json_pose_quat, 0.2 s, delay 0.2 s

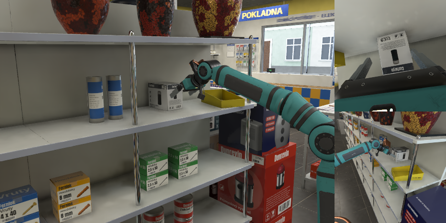R 607 -498 1318, 58 -60 -55, 71 70 0, 110. Camera 517 920 1510, 11 -97 -19, -99 -11 -2
{"arm": {"position": [0.607, -0.498, 1.318], "rotation": [0.438, 0.341, 0.811, -0.184], "gripper": 0.110}}

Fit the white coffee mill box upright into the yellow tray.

{"arm": {"position": [0.651, -0.528, 1.312], "rotation": [0.445, 0.339, 0.808, -0.187]}}
